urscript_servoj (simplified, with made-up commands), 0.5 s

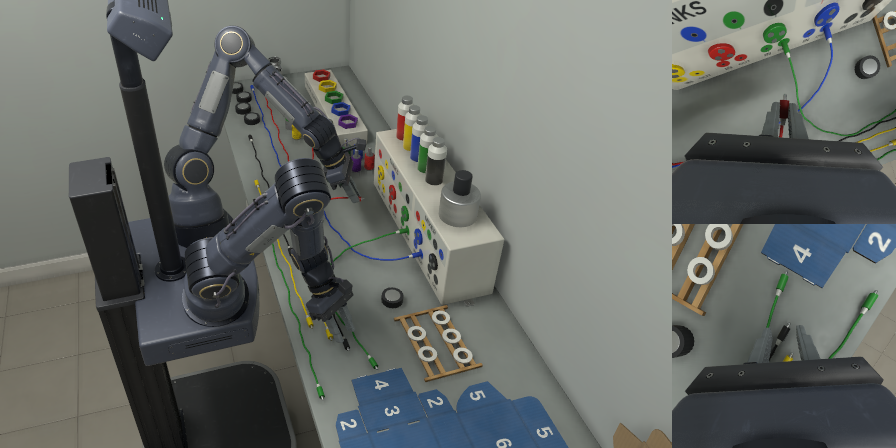R joints 3 34 4 139 -106 46 154, 347 -280 51, 27 -39 -88, -82 -57 0, 35. L joints 13 32 35 113 -64 34 39, 493 92 162, 40 -20 -89, -43 -90 1, 12. Torso joints 585. Base. Camera 19 -1293 1301, 22 73 -65, 96 -29 0
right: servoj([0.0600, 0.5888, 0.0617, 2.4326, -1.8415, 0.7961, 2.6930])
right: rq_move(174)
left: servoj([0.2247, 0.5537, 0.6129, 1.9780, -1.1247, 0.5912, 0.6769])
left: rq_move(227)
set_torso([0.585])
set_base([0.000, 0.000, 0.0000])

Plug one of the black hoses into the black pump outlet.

right: servoj([0.0600, 0.5857, 0.0618, 2.4342, -1.8400, 0.7951, 2.6913])
left: servoj([0.1755, 0.7483, 0.3486, 1.8279, -1.4261, 0.5099, 1.1031])
left: rq_move(255)
set_base([0.000, 0.000, 0.0001])
